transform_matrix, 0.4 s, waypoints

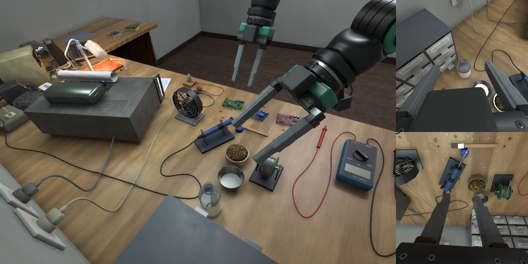R 209 -13 207, 30 27 -91, -69 73 -1, 41. L 271 244 250, 77 13 -63, 16 -99 0, 80. Base. Camera 361 481 523, 0 -70 -71, -99 11 -10
right matrix: -0.661 -0.688 0.300 0.209 -0.632 0.726 0.273 -0.013 -0.405 -0.010 -0.914 0.207; gripper: 0.041
left matrix: 0.621 0.164 0.767 0.271 0.103 -0.986 0.128 0.244 0.777 0.000 -0.629 0.250; gripper: 0.080
base: 0.000 0.000 0.000

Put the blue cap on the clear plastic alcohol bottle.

right matrix: -0.662 -0.687 0.301 0.210 -0.630 0.727 0.273 -0.013 -0.406 -0.009 -0.914 0.098; gripper: 0.040
left matrix: 0.621 0.164 0.767 0.271 0.104 -0.986 0.127 0.244 0.777 0.001 -0.629 0.141
